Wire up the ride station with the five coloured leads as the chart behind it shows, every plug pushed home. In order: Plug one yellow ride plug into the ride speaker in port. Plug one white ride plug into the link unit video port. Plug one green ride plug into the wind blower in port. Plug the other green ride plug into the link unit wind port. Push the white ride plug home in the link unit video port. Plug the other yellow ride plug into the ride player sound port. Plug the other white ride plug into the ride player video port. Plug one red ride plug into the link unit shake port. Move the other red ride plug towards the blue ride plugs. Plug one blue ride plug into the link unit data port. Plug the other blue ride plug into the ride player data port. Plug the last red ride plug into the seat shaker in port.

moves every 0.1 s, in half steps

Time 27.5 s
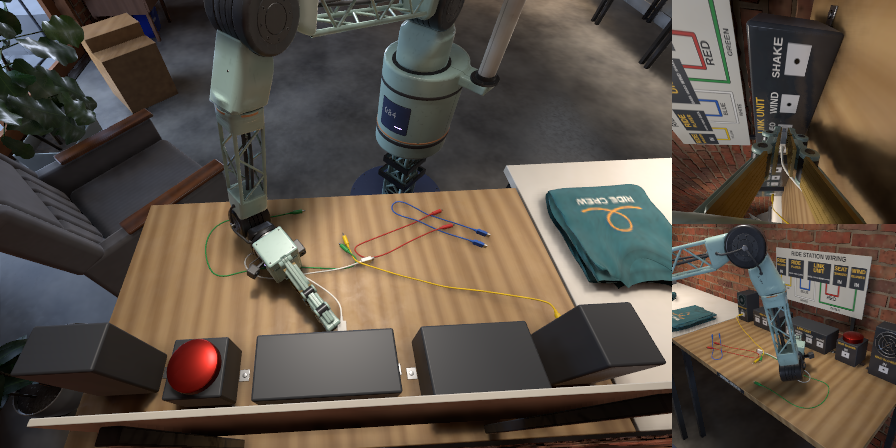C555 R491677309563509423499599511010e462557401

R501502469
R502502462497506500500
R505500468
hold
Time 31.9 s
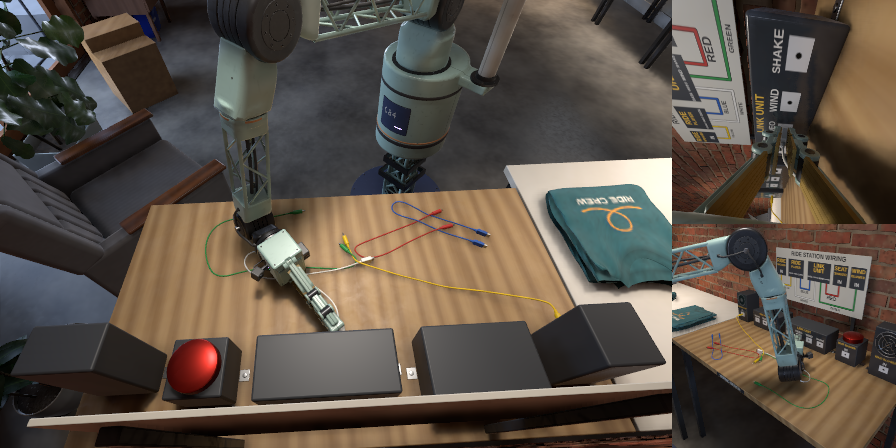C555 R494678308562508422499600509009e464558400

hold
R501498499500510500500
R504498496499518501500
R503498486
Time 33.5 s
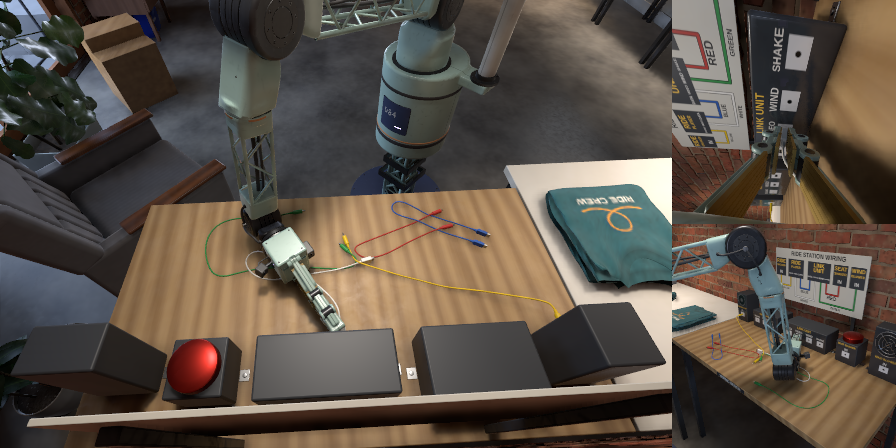C555 R494678308558508419499600509009e465557399

hold
hold
R502498487
R500498503
R500498506
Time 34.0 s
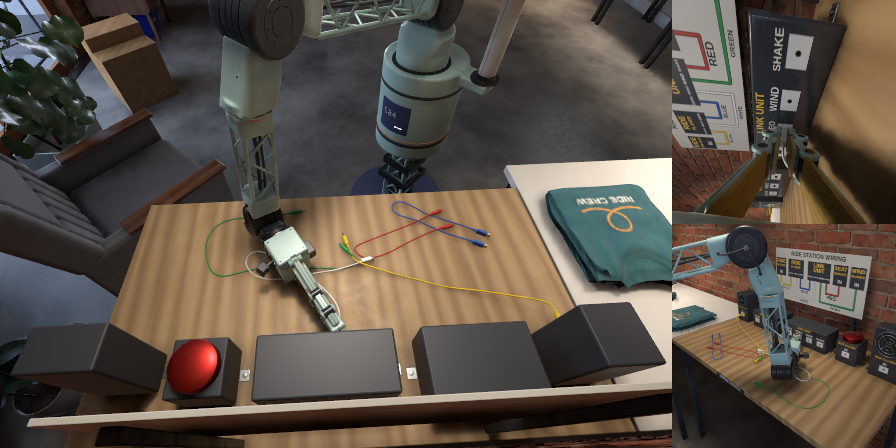C555 R494678308555508417499600509009e465557399

R501498504
hold
hold
hold
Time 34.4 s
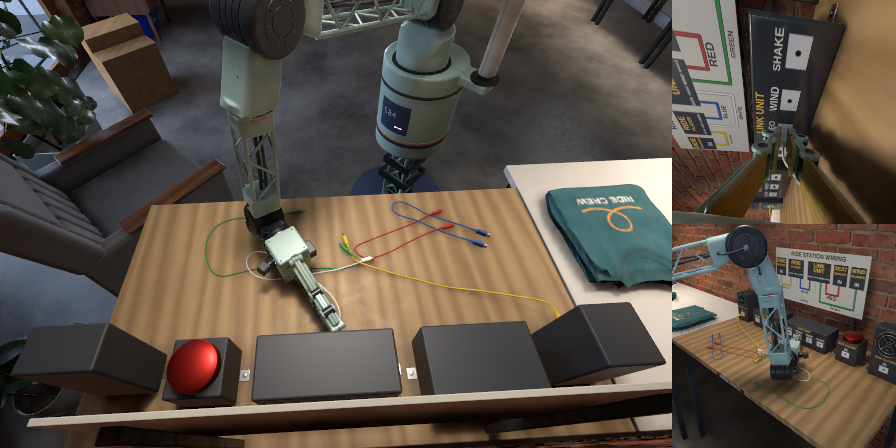C555 R494678308555508417499600509009e465556399

R500498503500500500513
R499498501
hold
hold
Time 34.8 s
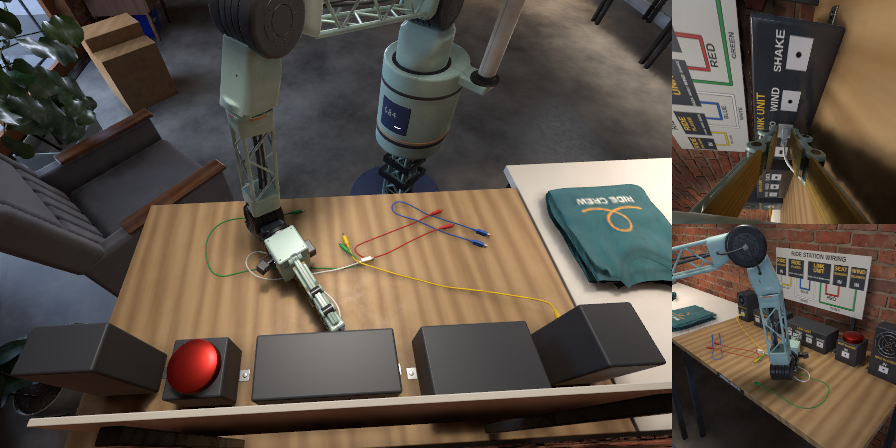C555 R494678308555508417499600509023e465556399

R501500499
hold
hold
hold
R493498501503500500500
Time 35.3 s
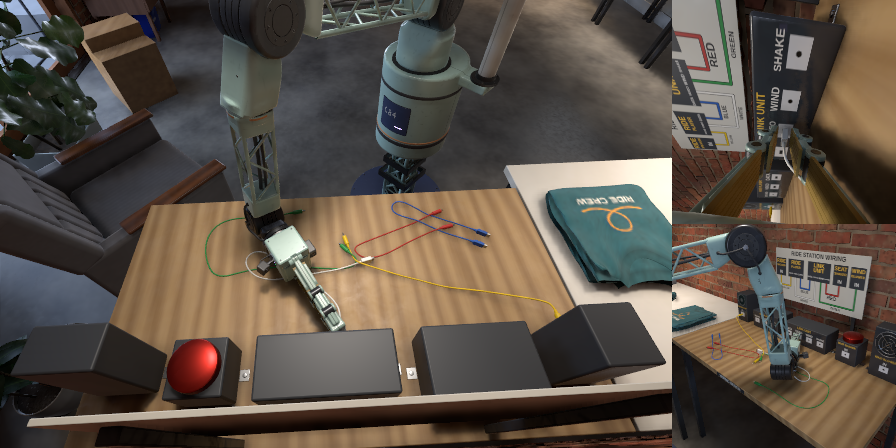C555 R494678308555508417499600509023e465556399

R483494505507500502500
R471480514513500507500
R467468521517502515500
R474458528516510523500
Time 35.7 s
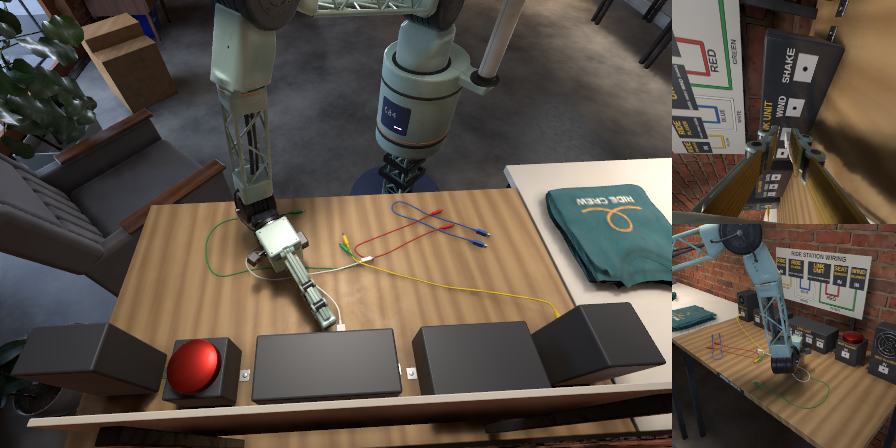C555 R488673311553518417493598517023e464546403

R485458534512520530500
R501472535509530533500
R508484534506538533500
R511492531508542531500
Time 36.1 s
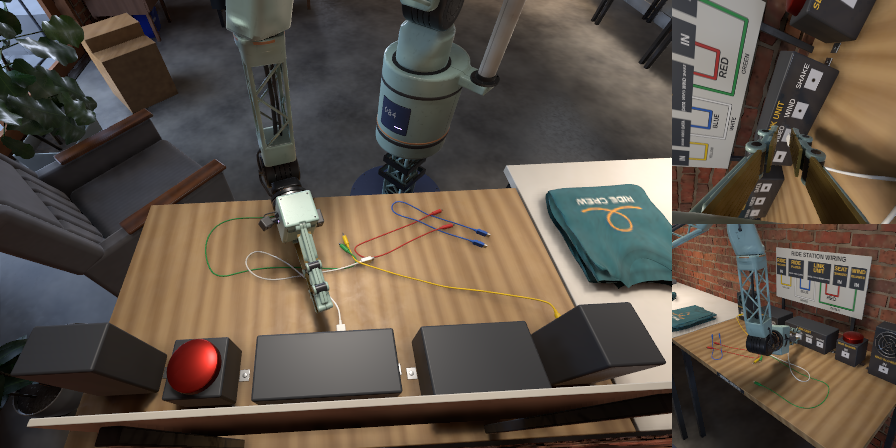C555 R488667318527532409476594526023e473525407

R511496531509542530500
R509498530512540527500
R511500531515540524500
R512500533518540524500
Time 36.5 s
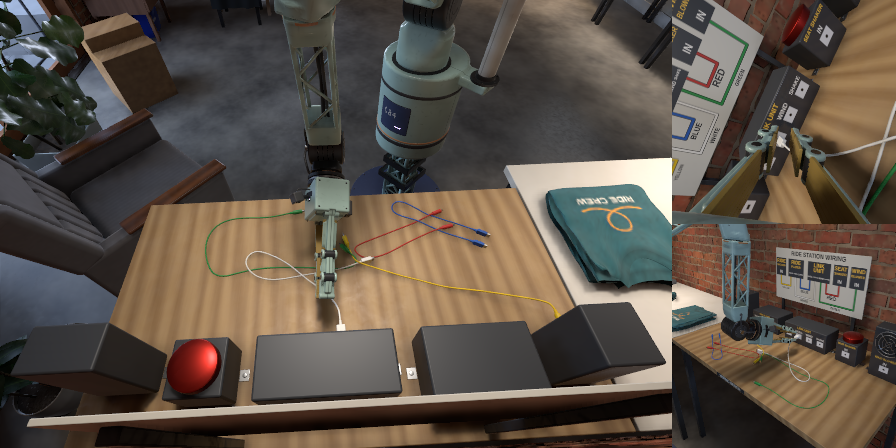C555 R490666325495541409469586541023e490514401

R513502531519540523500
R512504530521540522500
R513504531524542519500
R513502531524542516500
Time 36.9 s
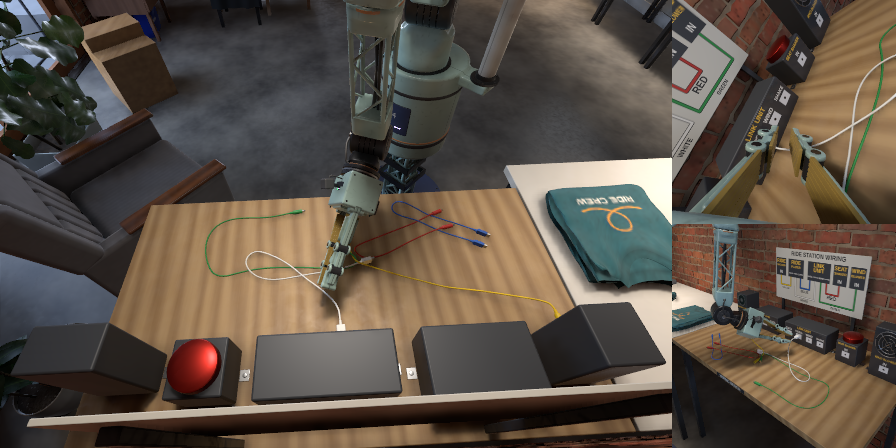C555 R492667332466551421471575560023e514507393

R515500530524542516500
R512502530525542515500
R514502529527542510500
R514502529525540509500
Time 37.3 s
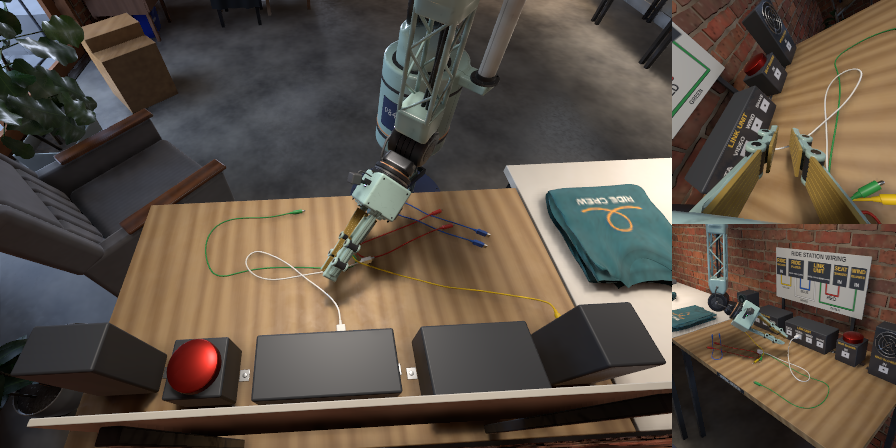C555 R494667338444558441484562577023e539500390

R514500526525538506500
R515502524524536505500
R512502524524536502500
R514502523523536500500
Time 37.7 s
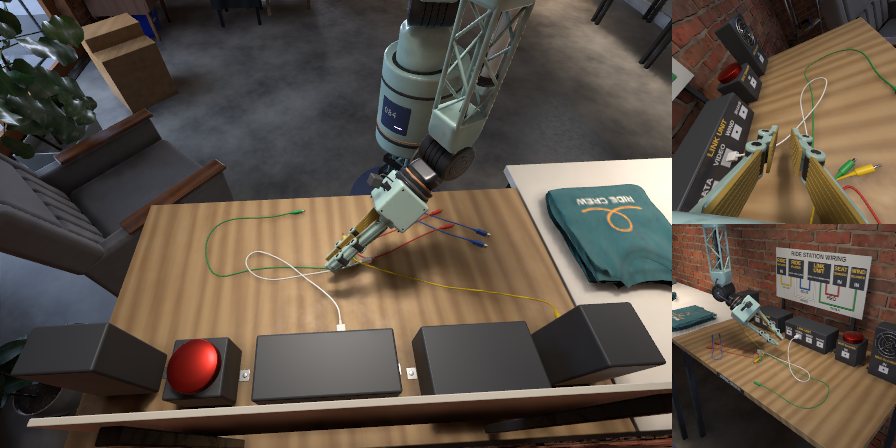C555 R496667343431564466502549587023e555497390

R514502523523534498500
R514502523523534498500
R512506524523534495500
R512508524523534495500
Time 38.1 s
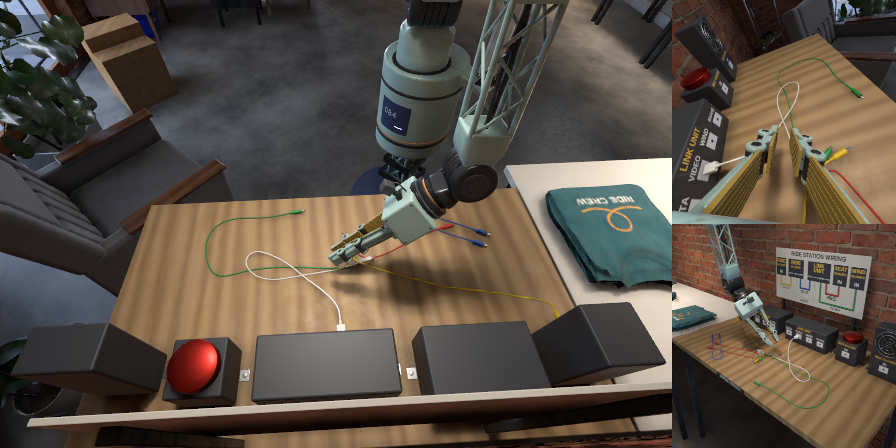C555 R499668348428569493524535590023e561496390

R512510524521534493500
R514512526521536491500
R514516529521540488500
R514518529523542486500
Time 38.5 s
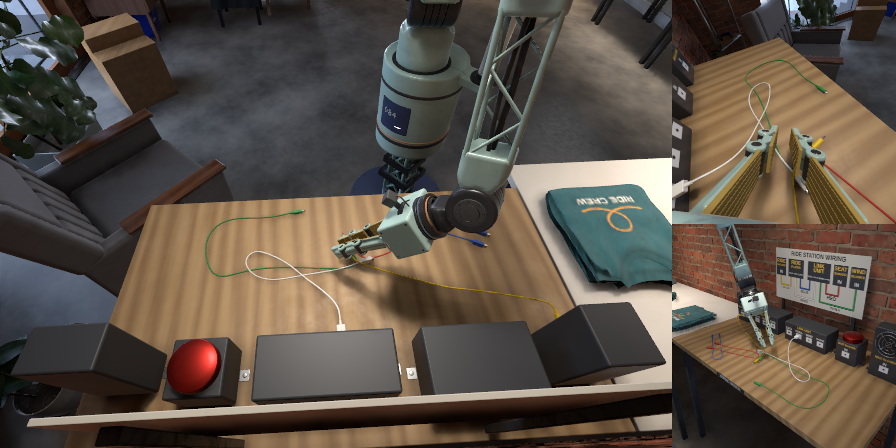C555 R501670354435573522550519585023e560501387

R514520529523544484500
R513518531522544482500
R512516524517536483500
R508510517512524489500
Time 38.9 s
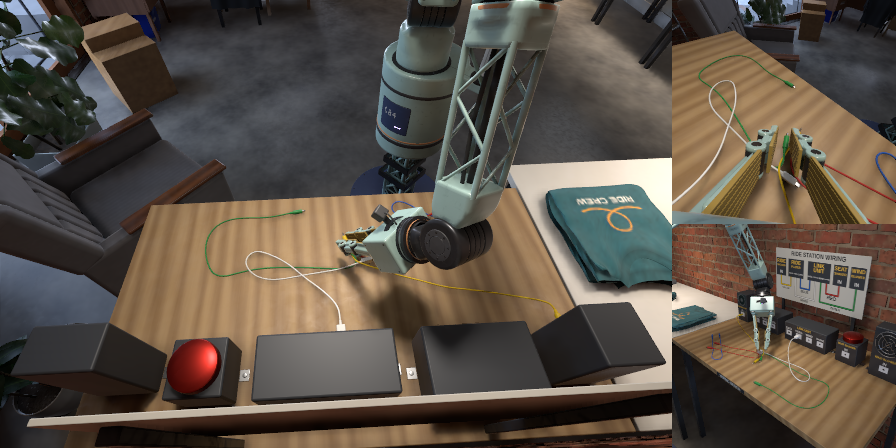C555 R504673359453574547572502569023e552509382

R503506509506512494500
hold
hold
hold
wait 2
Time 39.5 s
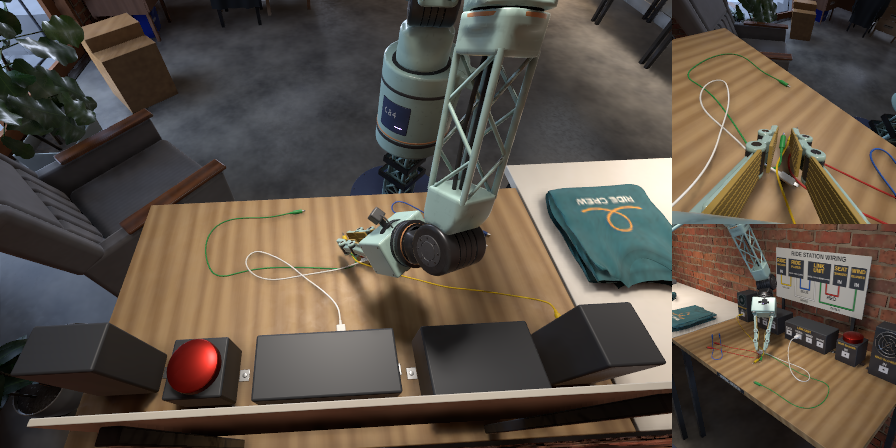C555 R504674360455574550574500567023e550511381

R484508512
R470518526500502500500
R458530534
R461534535500502500500
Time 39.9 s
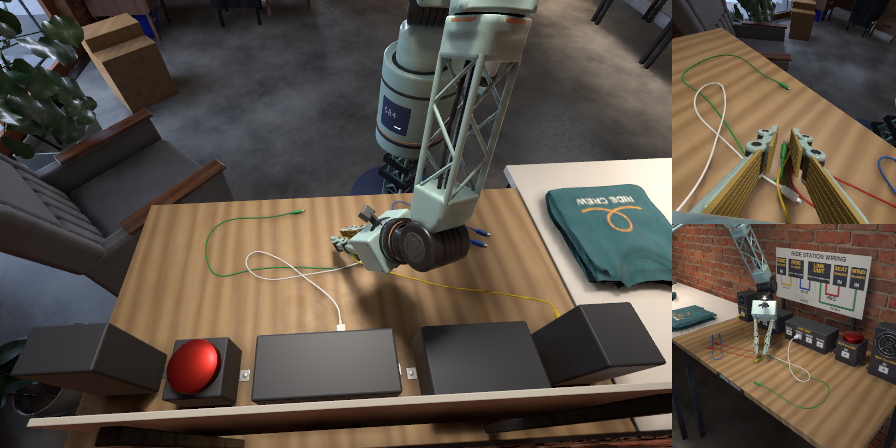C555 R499677364456574550575500566023e546512380

R475534524
R496530510499500501508
R514518500
R521506499
